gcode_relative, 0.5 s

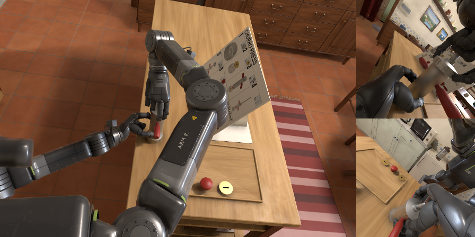R 474 -328 172, -1 0 -100, -100 0 1, 57, tips 15 8 125, 24 80 125, 7 81 126, -10 40 66, -21 39 60. L 477 -322 64, -8 -97 -23, -100 8 0, 43, tips 15 -17 124, 23 -74 126, 7 -75 125, -10 -43 56, -22 -42 51. Base. Camera -114 -191 888, 59 -21 -78, -13 -98 17

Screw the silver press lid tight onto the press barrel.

T1 G91 G1 X-0.1 Y-0.5 Z0.1 A-0.2 B-0.4 C-45.6 S37.0
T1 M100 (thumb) 4.8 48.9 -15.0
T1 M100 (index) -2.7 -24.4 -6.0
T1 M100 (middle) -0.6 -25.7 -8.2
T1 M100 (ring) 0.1 0.0 -4.7
T1 M100 (little) 1.3 0.0 -2.8
T2 G91 G1 X0.0 Y0.0 Z0.0 A0.0 B0.0 C0.0 S28.1
